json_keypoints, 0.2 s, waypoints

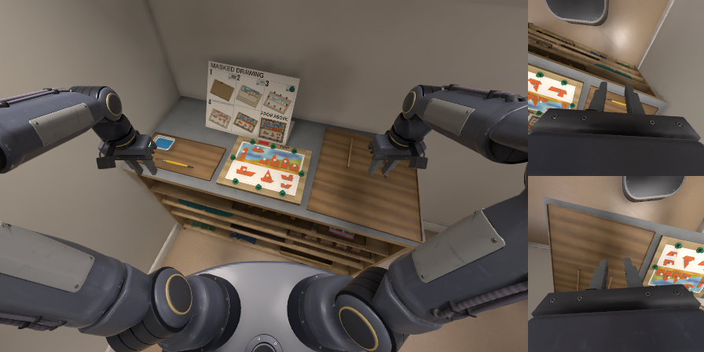R 399 -327 272, 0 0 -100, 0 100 0, 28. L 398 337 272, 0 0 -100, -1 100 0, 30. Base. Head 0 56. Camera 43 1 768, 56 0 -83, 0 -100 0
{"right": {"points": [399.4, -327.2, 391.6, 398.9, -351.1, 271.6, 398.8, -303.4, 271.6]}, "left": {"points": [398.2, 336.3, 392.0, 397.6, 361.8, 272.1, 397.8, 311.8, 271.9]}, "base": [0.0, 0.0, 0.000], "head": [0.001, 0.976]}

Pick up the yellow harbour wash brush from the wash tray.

{"right": {"points": [398.7, -326.9, 392.0, 398.3, -350.8, 272.0, 398.1, -303.1, 272.0]}, "left": {"points": [397.2, 336.6, 392.3, 396.7, 362.1, 272.4, 397.0, 312.1, 272.2]}, "base": [-0.2, 28.9, -0.109], "head": [0.002, 0.976]}
